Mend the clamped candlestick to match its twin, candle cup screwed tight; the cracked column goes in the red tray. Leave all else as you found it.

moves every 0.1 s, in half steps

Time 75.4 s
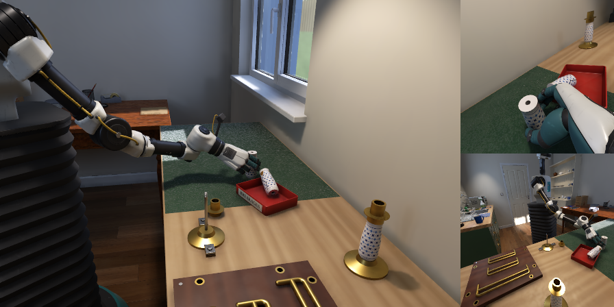C522 R522619521555564554570500429039t515520624i524573626m506574625r490541566l479539560e414573468

Rt500502500i500494500m500501500
Rt500504499i499498499m500498499
Rt501514497i498496498m500495497r500500498l500500498
Rt502522494i498491497m500489496r500500497
R496492500t502522494i499490497l501500497
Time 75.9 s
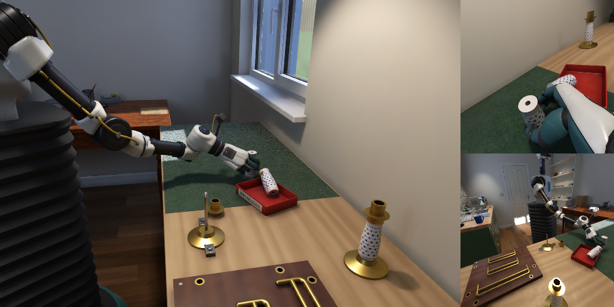C522 R522619521555564554570500429035t515521624i523571625m506572625r490541564l479539558e414573468

R496484500t501523494i499488497m500488497r500500497
R496468498r500500497l501500498
R496450496500496500500r500500497l500500498
R488434488500492500500t502523494r500500497l500500498
R478422480500484500500
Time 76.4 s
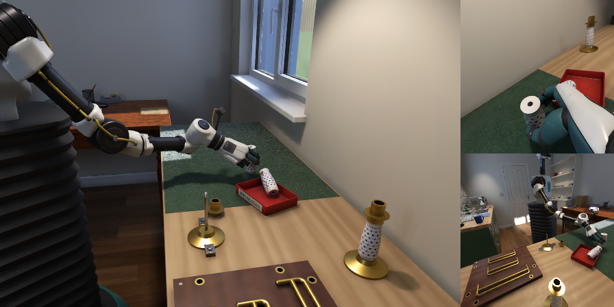C522 R521612520553564555572500430034t515521624i524570625m507572625r490540560l479539555e412575466

R468416470498476500500t503523494r500501497l500501498
R460412462498468500500
R454410456498464500500
R448406452498460500500m499488496r499501498l500501498
R444400448498456500500
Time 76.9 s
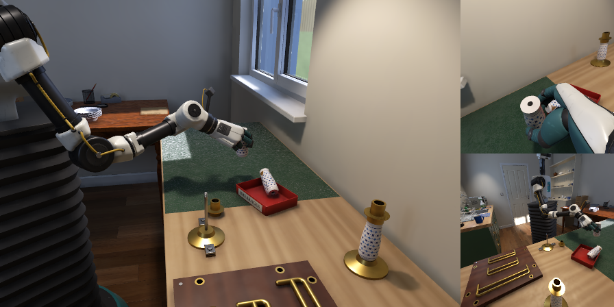C522 R511592511537565566587500451034t515521624i524570625m506571625r490541557l479541552e407582448

R444402452498456500500
R450412458498460500500r500502499l500501499
R462434470498470500500
R474454480498480500500
R486474492
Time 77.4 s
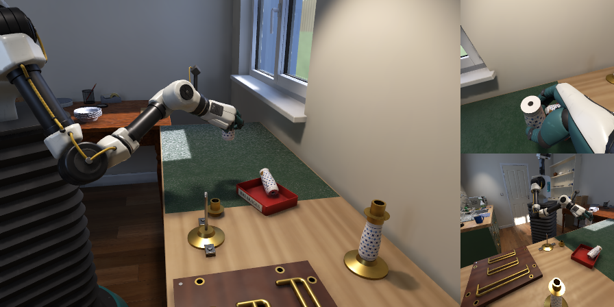C522 R500575502516567573598500478034t515521624i524569625m506571625r490543555l478542551e413578423

R494486498500496500500
hold
hold
R500496500
B498499497
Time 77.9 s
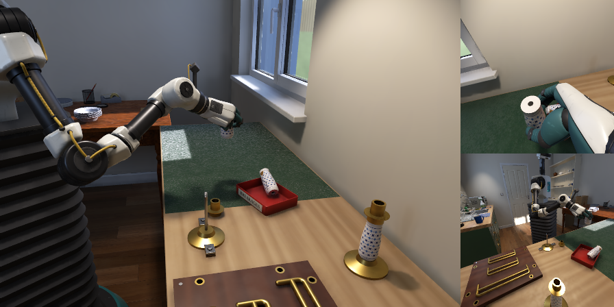C522 R499573502515567573598500480034t515521624i524569625m506571625r490543555l478542551e414577421

B490496487
B479492473
B468488458
B460485448
B456484443
